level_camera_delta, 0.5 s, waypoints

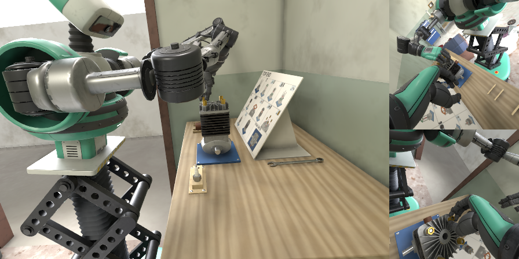R 25 136 808, 0 100 0, -60 0 80, 5, tips 14 36 123, 24 59 125, 6 53 123, -10 40 64, -21 39 57. L 78 66 1025, 0 100 -1, 34 1 94, 20, tips 15 -30 124, 24 -65 126, 7 -64 125, -10 -40 66, -21 -39 59. Base. Camera 347, -3 30 95, 100 9 0

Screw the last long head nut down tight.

R497498499500622499495t504517494i498490496m500495498r500500494l501500497 L500499499500500500500t500500501i501500500m500500500r500500500l500500499 B500500500
